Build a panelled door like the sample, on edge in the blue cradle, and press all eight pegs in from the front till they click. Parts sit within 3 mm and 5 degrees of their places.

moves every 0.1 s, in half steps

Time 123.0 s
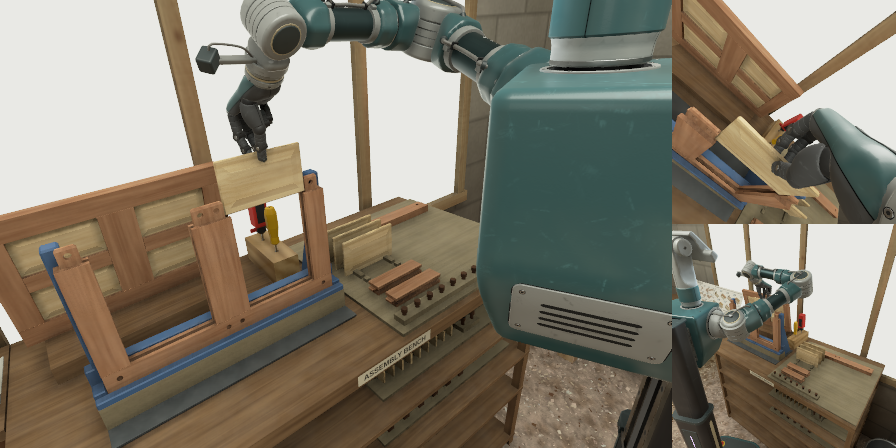C525 R464545418508599507430500571002t515536625i524555625m503552624r490543556l478541551e545501445

R501510496
R501510496
R501508496
R501506496
hold
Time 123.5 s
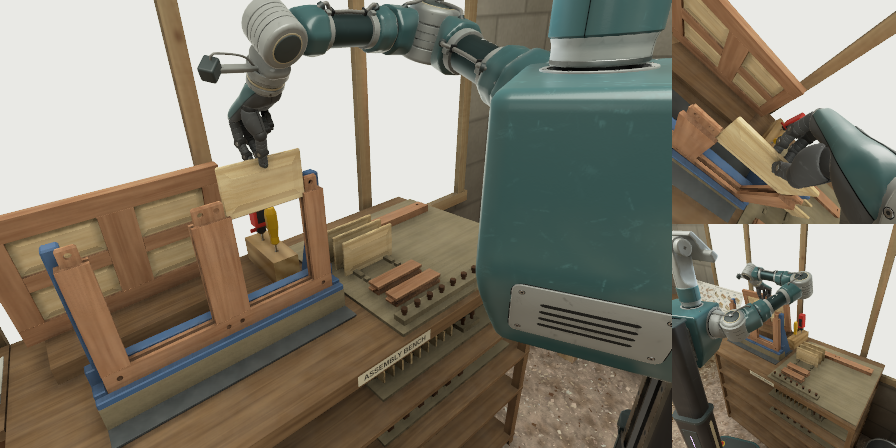C525 R464547418508599507430500571002t514536625i524555625m503552624r490543556l478541551e545502446

hold
R501500496
hold
hold
R501498498t499522492i497490496m503489495
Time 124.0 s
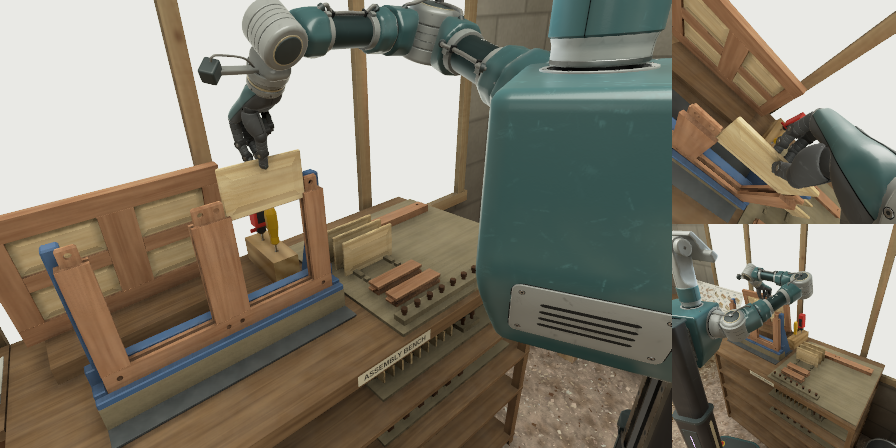C525 R464548418508599507430500572002t514536625i524555625m503552624r490543556l478541551e545503446

hold
Rm501490495
Rm498493496
hold
Rt500522491i499491496m499491495
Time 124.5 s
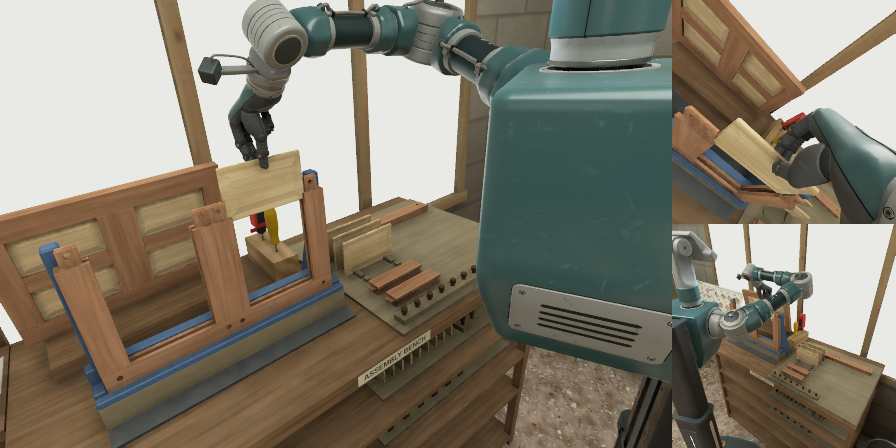C525 R464548419508599507430500572003t514536625i523555625m507553625r490543556l478541551e545503446

hold
R499500497
R499508497e502500501
R501520496e502502501
R502536494
R501554496502500501500
